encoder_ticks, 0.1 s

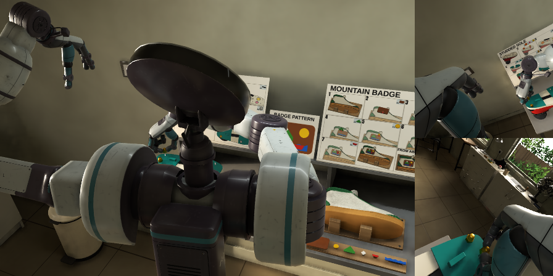R joints 84 -10 -83 50 102 -65 -56, 660 373 224, 0 0 -100, -31 95 0, 3, tips 24 40 133, 27 73 135, 9 55 79. L joints -3 90 57 114 93 -96 24, 454 523 681, 0 0 -100, -100 0 0, 119, tips 21 14 152, 30 -130 154, 6 -130 154. Torso joints 558. Base. Camera -634 -244 1216, 79 26 -56, 24 -97 -10
3004,1934,1109,2618,3207,1309,1408,3,24,40,133,27,73,135,9,55,79,2010,3069,2691,3349,3103,951,2324,119,21,14,152,30,-130,154,6,-130,154,558,0,0,2048

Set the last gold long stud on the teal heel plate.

3002,1925,1108,2604,3206,1306,1391,0,25,45,131,27,68,133,9,55,78,2010,3068,2692,3348,3103,951,2323,119,21,14,152,30,-130,154,6,-130,154,558,0,0,2048
